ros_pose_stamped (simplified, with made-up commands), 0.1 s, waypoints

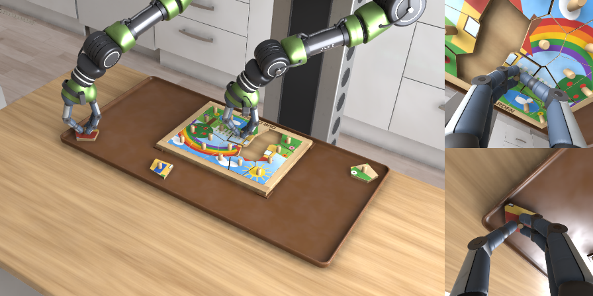R 519 -374 34, 0 0 -100, -82 57 0, 3, tips 0 -11 145, 12 9 147, -12 8 147. L 297 -9 44, -3 2 -100, 54 -84 -3, 1, tips 0 10 146, 12 -8 147, -12 -8 147. Base. Camera 1420 594 963, -68 -40 -61, -53 85 4
right_pose: {position: {x: 0.5191, y: -0.3744, z: 0.0345}, orientation: {x: -0.462, y: 0.887, z: 0.000, w: 0.001}}
right_gripper: {position: 0.0030}
right_thumb: {thumb_x: 0.0000, thumb_y: -0.0114, thumb_z: 0.1453}
right_index: {index_x: 0.0115, index_y: 0.0091, index_z: 0.1470}
right_middle: {middle_x: -0.0115, middle_y: 0.0084, middle_z: 0.1469}
left_pose: {position: {x: 0.2965, y: -0.0092, z: 0.0437}, orientation: {x: -0.960, y: -0.279, z: 0.010, w: 0.013}}
left_gripper: {position: 0.0006}
left_thumb: {thumb_x: 0.0000, thumb_y: 0.0100, thumb_z: 0.1457}
left_index: {index_x: 0.0115, index_y: -0.0076, index_z: 0.1471}
left_middle: {middle_x: -0.0115, middle_y: -0.0079, middle_z: 0.1472}
base: {forward: 0.0000, left: 0.0000, turn_left: 0.000}

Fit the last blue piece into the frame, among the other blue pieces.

right_pose: {position: {x: 0.5188, y: -0.3747, z: 0.0417}, orientation: {x: -0.462, y: 0.887, z: 0.000, w: 0.001}}
right_gripper: {position: 0.0000}
right_thumb: {thumb_x: 0.0000, thumb_y: -0.0090, thumb_z: 0.1446}
right_index: {index_x: 0.0115, index_y: 0.0071, index_z: 0.1460}
right_middle: {middle_x: -0.0115, middle_y: 0.0074, middle_z: 0.1459}
left_pose: {position: {x: 0.2946, y: -0.0104, z: 0.0401}, orientation: {x: -0.960, y: -0.280, z: 0.006, w: 0.016}}
left_gripper: {position: 0.0000}
left_thumb: {thumb_x: 0.0000, thumb_y: 0.0069, thumb_z: 0.1447}
left_index: {index_x: 0.0115, index_y: -0.0042, index_z: 0.1463}
left_middle: {middle_x: -0.0115, middle_y: -0.0050, middle_z: 0.1462}
base: {forward: 0.0001, left: 0.0001, turn_left: 0.000}
